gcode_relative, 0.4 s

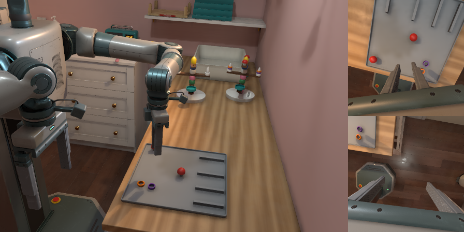R 343 -411 226, 0 0 -100, 0 -100 0, 128. L 520 -49 109, 0 1 -100, 40 -91 -1, 35. Base. Camera 685 -894 698, -11 88 -47, 99 16 5

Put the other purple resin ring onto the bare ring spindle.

T2 G91 G1 X2.3 Y-65.0 Z-26.3 A0.0 B0.0 C-1.2 S34.8
